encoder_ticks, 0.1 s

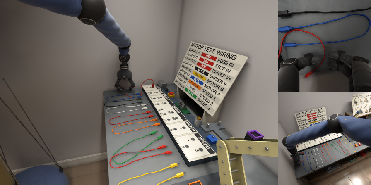R joints 74 -1 -111 56 -63 0 -8, 826 129 21, -2 3 -100, -92 39 3, 12, tips 0 -18 159, 15 17 160, -15 17 160. Torso joints 934. Base. Camera 543 -840 538, 34 81 -47, 92 -39 0
2890,2040,783,2683,1332,2045,1954,12,0,-18,159,15,17,160,-15,17,160,934,0,0,2048

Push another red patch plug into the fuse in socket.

2879,2035,779,2668,1341,2043,1949,12,0,-18,158,15,17,160,-15,17,160,934,0,0,2048
